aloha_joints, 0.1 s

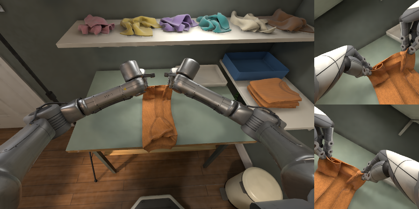R joints 44 33 -47 99 24 -73 64, 728 -120 912, 7 15 -99, 100 -2 7, 0, tips 17 42 136, 26 55 136, 6 55 136, -11 51 131. L joints 53 28 -59 94 24 -73 74, 730 30 911, 7 -15 -99, -100 0 -7, 0, tips 17 -43 136, 26 -55 136, 7 -56 137, -11 -51 131. Torso joints 749. Base. Camera 134 -5 1443, 64 -4 -76, -6 -100 0
[0.927, 0.495, -1.026, 1.641, 0.415, -1.269, 1.287, 0.00, 0.017, -0.043, 0.136, 0.026, -0.055, 0.136, 0.007, -0.056, 0.137, -0.011, -0.051, 0.131, 0.770, 0.583, -0.820, 1.727, 0.420, -1.277, 1.110, 0.00, 0.017, 0.042, 0.136, 0.026, 0.055, 0.136, 0.006, 0.055, 0.136, -0.011, 0.051, 0.131, 0.749, 0.000, 0.000, 0.000]

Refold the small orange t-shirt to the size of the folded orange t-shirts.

[0.906, 0.528, -1.027, 1.767, 0.378, -1.337, 1.343, 0.00, 0.020, -0.064, 0.129, 0.023, -0.044, 0.132, 0.006, -0.048, 0.133, -0.011, -0.052, 0.132, 0.740, 0.613, -0.815, 1.850, 0.387, -1.338, 1.148, 0.00, 0.019, 0.062, 0.129, 0.022, 0.044, 0.132, 0.006, 0.050, 0.134, -0.011, 0.052, 0.131, 0.749, 0.000, 0.000, 0.000]
